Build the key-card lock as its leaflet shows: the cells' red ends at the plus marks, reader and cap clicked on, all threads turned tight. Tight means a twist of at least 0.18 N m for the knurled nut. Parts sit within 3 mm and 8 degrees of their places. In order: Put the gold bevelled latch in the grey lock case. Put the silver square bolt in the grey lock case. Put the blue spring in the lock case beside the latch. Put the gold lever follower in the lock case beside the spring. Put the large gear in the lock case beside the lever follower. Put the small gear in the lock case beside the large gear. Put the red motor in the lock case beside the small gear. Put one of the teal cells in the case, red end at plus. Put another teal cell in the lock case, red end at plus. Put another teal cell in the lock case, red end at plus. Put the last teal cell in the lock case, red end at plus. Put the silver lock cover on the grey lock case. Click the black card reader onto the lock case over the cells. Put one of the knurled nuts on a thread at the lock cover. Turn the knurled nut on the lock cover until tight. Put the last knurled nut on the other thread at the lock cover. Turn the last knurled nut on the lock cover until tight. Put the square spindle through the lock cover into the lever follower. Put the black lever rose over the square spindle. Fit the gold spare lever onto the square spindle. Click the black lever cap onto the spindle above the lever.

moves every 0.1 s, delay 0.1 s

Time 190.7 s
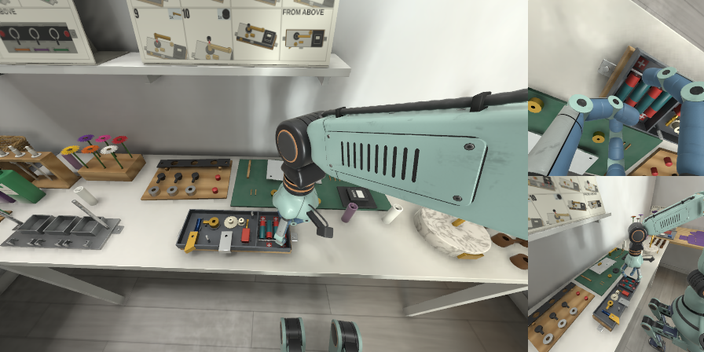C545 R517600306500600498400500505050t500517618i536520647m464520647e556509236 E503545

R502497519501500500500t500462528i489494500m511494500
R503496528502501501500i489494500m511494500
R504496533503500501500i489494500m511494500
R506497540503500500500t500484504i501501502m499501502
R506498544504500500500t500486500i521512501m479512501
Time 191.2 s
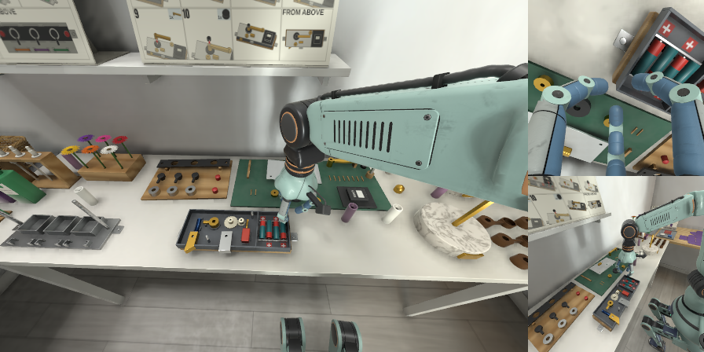C545 R519598322499600501400499505035t500478647i524514647m476514647e552511246 E503545

R506500546505500500500t500469501i514508501m485508501
R506502548506501501500t500470500i491495498m509495498
R506504549507501501500t500490500i486492498m514492498
R506505548508500501500t500512499i486492498m514492498
R506505547509500501500t500511499m507496499
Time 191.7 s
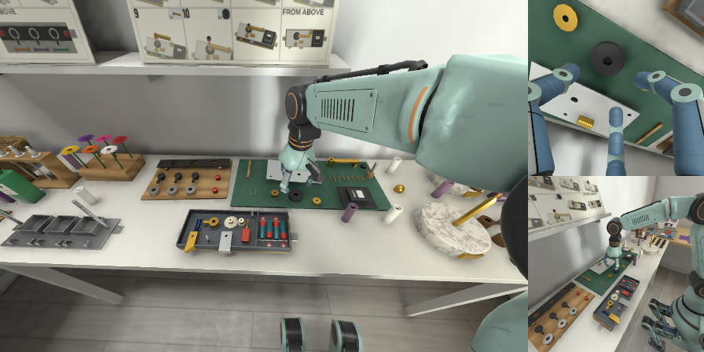C545 R522599348498599511400497506052t500454647i524514647m476514647e548517261 E503545

R505505545509500501500t500513500i495497500m505497500
R504504541509500501500t500513500i496497500m504497500
R504504536509501501500t500513500m503498500
R503503529508500501500t500513500i498499500
R502501523507500501500t500509496i488493494m512493494
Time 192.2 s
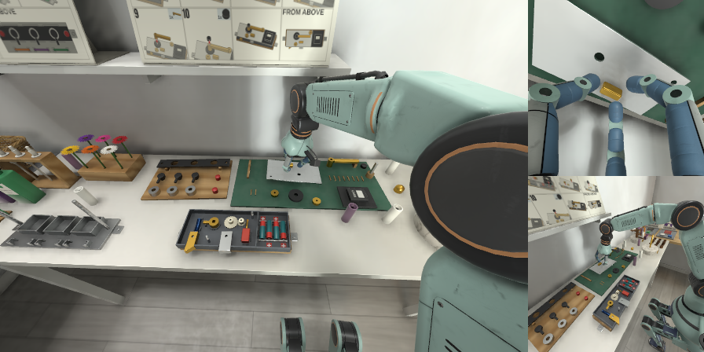C545 R524602370496597525400494505029t500475647i519510647m481511647e546523271 E503545

R501500513t500505500i499500500m501500500
R500500504m498501501
hold
hold
R500503500499501501500
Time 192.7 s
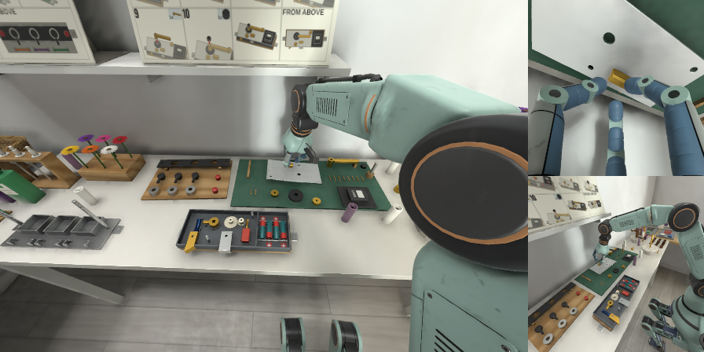C545 R524601373495596528400494505024t500480647i517510647m482510647e546524273 E503545

R501505501498501501500
R501506501497501500500
R500506501496500500500
R500507501495499500500
R500507501495500500500
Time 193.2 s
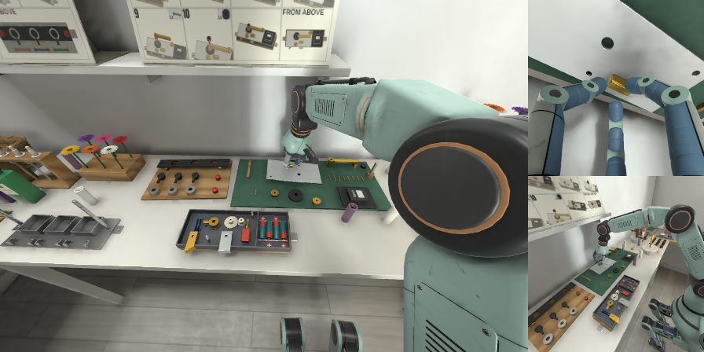C545 R525605374495597522400493506025t500480647i518510647m482510647e546527277 E503545

R500506500496500501500
R500505500496500501500
R500504500496500500500
R500503501496499500500
R500503501496499500500
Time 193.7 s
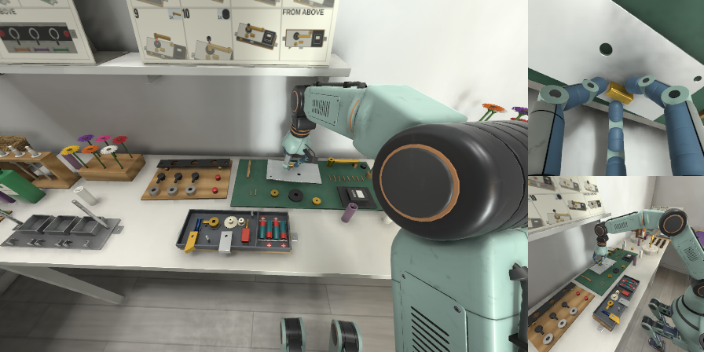C545 R524607373494599514400493507025t500480647i518510647m482510647e545530281 E503545

R500501501497500500500
hold
R500501500
Ri501501500
hold
Rt500506500i497498501m505498500
Ri497498501
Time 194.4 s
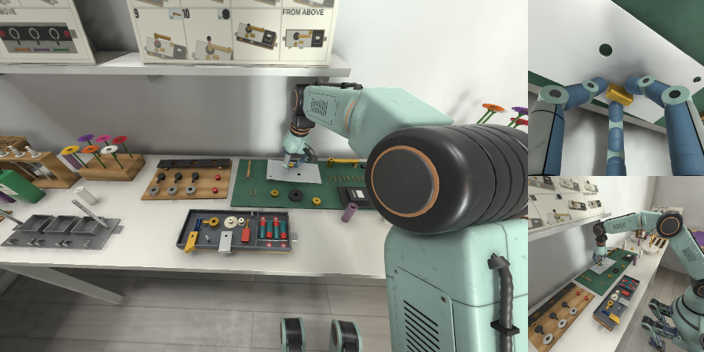C545 R524608373494599512400493507024t500480647i517510646m482510647e545532282 E503545

Rt500506500i496498501m505497500
Rt500501499i495497500m500500499
Ri495497500m500500499
Ri495497500
Rt500511495i490494494m513493494
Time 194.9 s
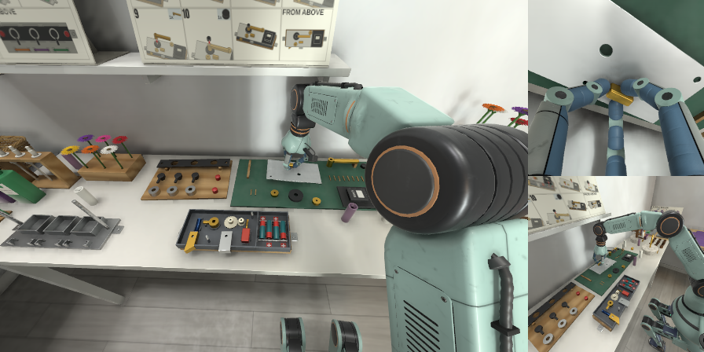C545 R524607373494599512400493507017t500483647i511507647m484509647e545532282 E503545

Rt500520490i480489486m524487486
Rt500523487i476487481m528484481
Rt500515492i480491486m523488486
Rt500512494i480494487m523490486
Ri479495487
hold
R500499500
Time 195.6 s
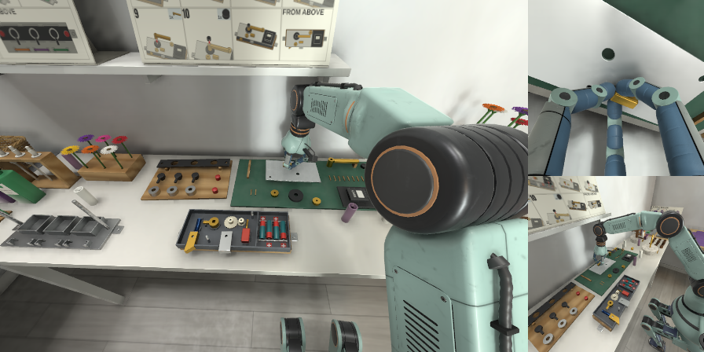C545 R524608373494599512400493507007t500491645i511503645m486506646e545532282 E503545

R500495500502500500500
R500490499504500500500t500511494i478496487
R500488498506500500500
R500489498508500500500
R500489499508500500500t500513493i475494484m526489483
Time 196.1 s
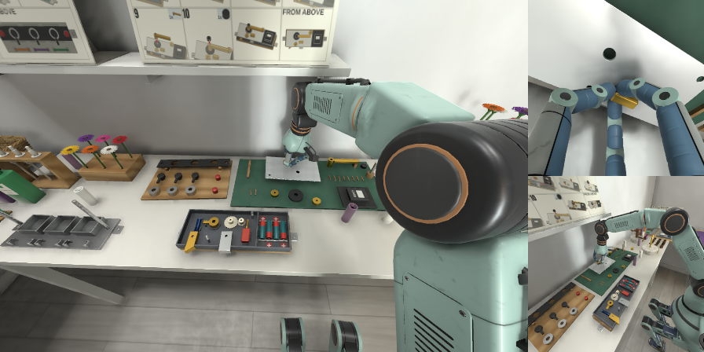C545 R524604373494598520400493506007t500491645i510504645m486506646e546527277 E503545

R500491498507500500500t500515491i472493481m529488480
R498494493503502499500t500517490i470491478m531486477
R495497487498504500500t500516490m532486477
R493497482496508501500i470492478m532486476
R492497478495512501500
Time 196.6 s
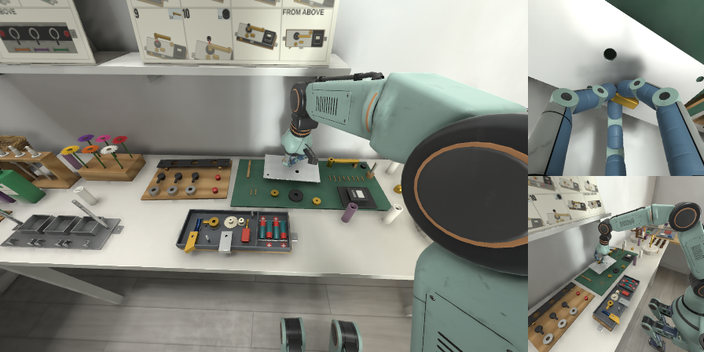C545 R523601368496597524401492512006t500492644i510504645m487506646e546523271 E503545

R490494475494516501500i469492477
R488493475494519502500
R487490475494522503500t500514491m532487477
R486489475493525503500
R485489476493527503500
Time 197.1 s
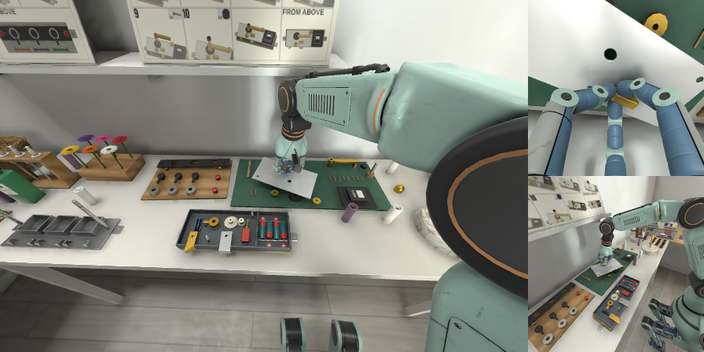C545 R516597354499599514413492549006t500492644i510504645m487506646e545519265 E503545

R484489478493530503500
R483490478493532502500
R481491477494534502500t500513492i468492477
R481493477496535502500
R481494477497537501500
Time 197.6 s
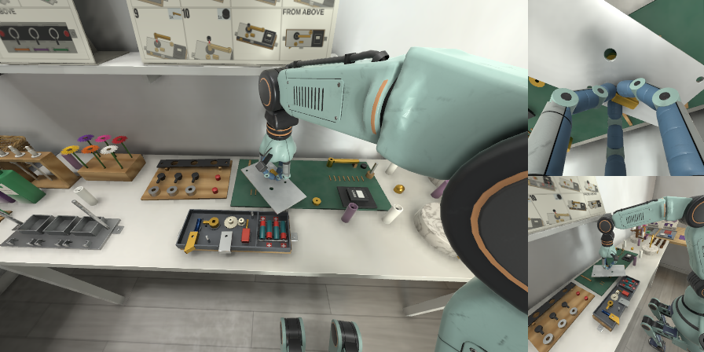C545 R507592342500600504458496591006t500492644i510504645m487506646e544517261 E503545

R481495477497538501500
R480496476497538501500t500512493i467493476m532488477
R480497476498538501500
R480498477499538500500
R481500477499538500500t500511493i468494477
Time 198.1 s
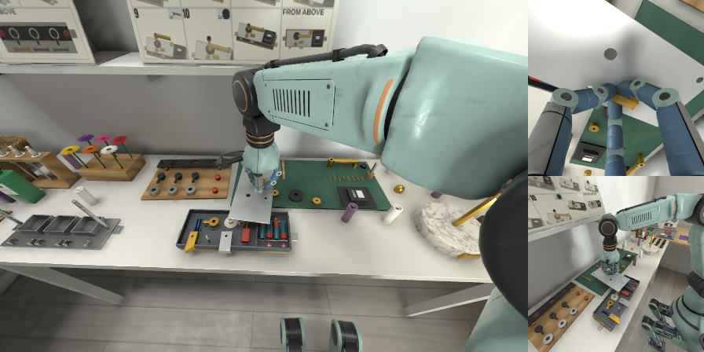C545 R496591329501600500528500596006t500492644i510504645m487506646e543515257 E503545

R481500478499537501500
R481500478499536501500t500511494
R481501478498535500500
R482502479498533500500
R482502480498532500500t500510494
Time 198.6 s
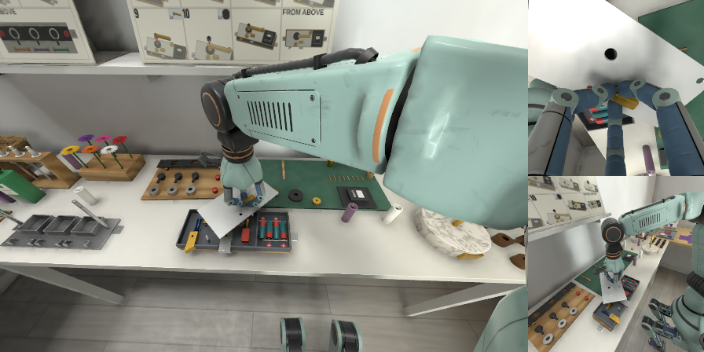C545 R486592316501600497581501558006t500492645i510505645m487506646e542514254 E503545

R483502481498529499500
R484503482498527499500i467494476m533489476
R486503484498524499500
R487502485498521499500t500509495i467495477
R489502488498517499500
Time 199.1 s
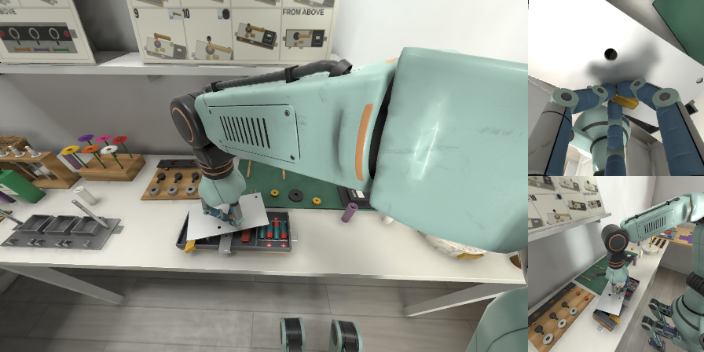C545 R478594307501600493599500513007t500492644i510505645m487506646e540514254 E503545

R490502489497514500500
R492501492497509500500
R494501494498505500500
R497500497499503500500
hold
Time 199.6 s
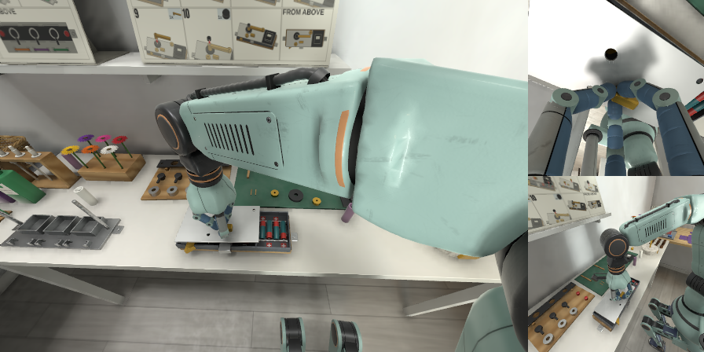C545 R474594303500599489600500497007t500492645i510505645m487506646e539515255 E503545

R500499500m534490476
hold
Rt499508496
Ri467494477
hold
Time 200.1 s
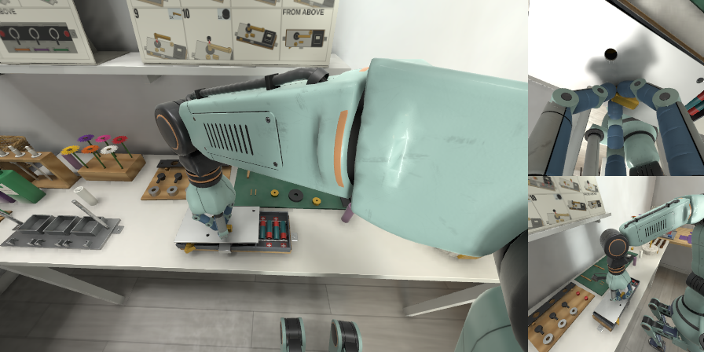C545 R474594303500599489600500497007t500492645i510505645m487507646e538515255 E503545

Rm534490475
R500500500501500500500
R498500500503501501500
R496501500505502501500
R496502500504502501500
R498502500503501501500t499508496
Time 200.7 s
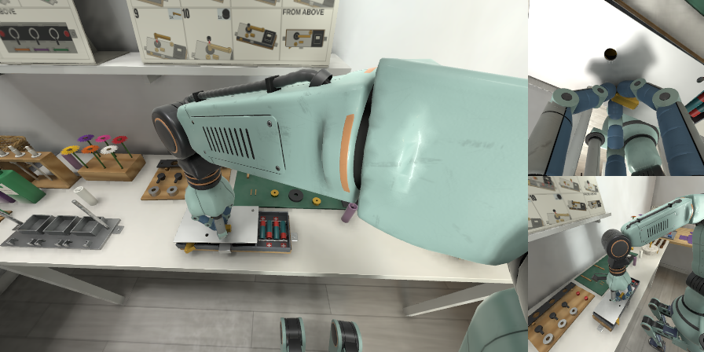C545 R473595303499600494600501495007t500492645i510505645m487507646e539514254 E503545

R499502500t499507496
R499503500501500500500t499507496
R500504500t499507496m535491475
R500504500t499507496
R500503500t499507496
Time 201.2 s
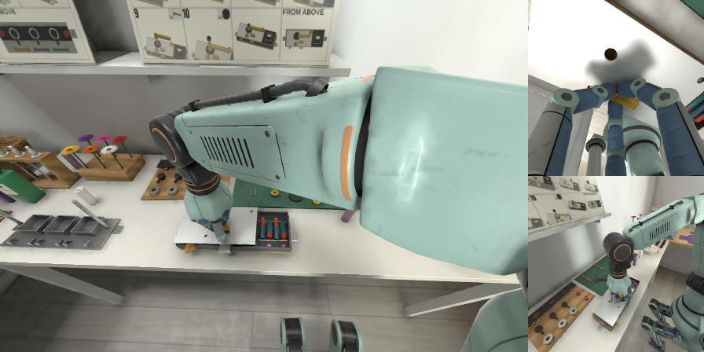C545 R472597303499600496600501495007t500492645i510505645m487507646e539514253 E503545

R500503500t499507496i467494476
R500504500t499507496
R500504500t499507496
R500503500t499507496
Rt499506496
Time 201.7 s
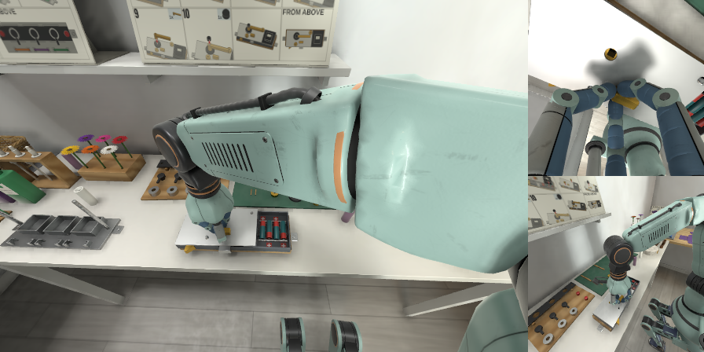C545 R472600303499600496600501495007t500492645i510505645m487507646e539515254 E503545

R500500500
Rt499506497i467493476
Rt499506497
Rt499506497m535491474
R500500500i471494480m531491479
Rt500502499i487496493m514496493
Rt500499500i501500500m499500500
Rt500497500i502502500m498501500
Rt500496500i503503500m497502500
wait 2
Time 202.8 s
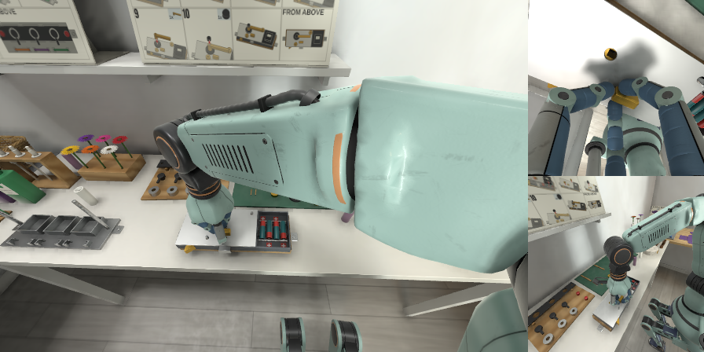C545 R472600303499600496600501495014t500488645i513506646m484508646e539515254 E503545

Rt500497500i502501500m500501500
Rt500496501i502501500m501500500
R500497500t500496501i502502500
R500492500t500497501
R500489500t500498501i501501501
